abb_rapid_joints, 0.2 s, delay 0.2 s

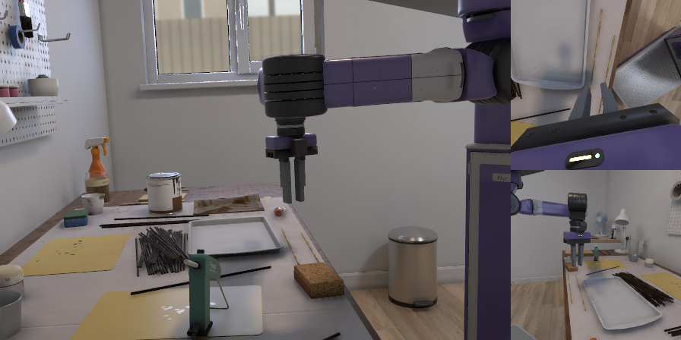R joints 30 88 89 117 -89 -92 -34, 355 -439 123, 0 1 -100, -92 39 1, 22. Torso joints 329. Camera 1323 299 369, -74 -65 -15, -66 75 -4
MoveAbsJ [30.3,88.3,88.9,117.1,-89.4,-91.7,-34.4], vmax, fine, tool0;
g_MoveTo 21.7;
Set_torso [328.9];

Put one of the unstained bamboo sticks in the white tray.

MoveAbsJ [28.9,86.5,93.0,117.6,-85.4,-89.0,-12.2], vmax, fine, tool0;
